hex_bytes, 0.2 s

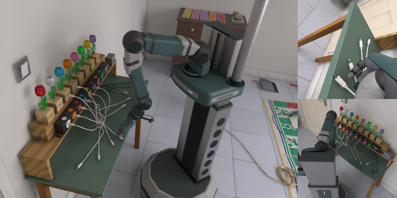R -75 1015 1040, -26 91 34, -62 11 -77, 45, tips 15 6 121, 15 87 122, 7 44 74. Base. Camera 1040, 4 59 81, 100 -7 0

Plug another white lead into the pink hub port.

7F68147FF7F47F28068938008008008017F27E6800800800800800800
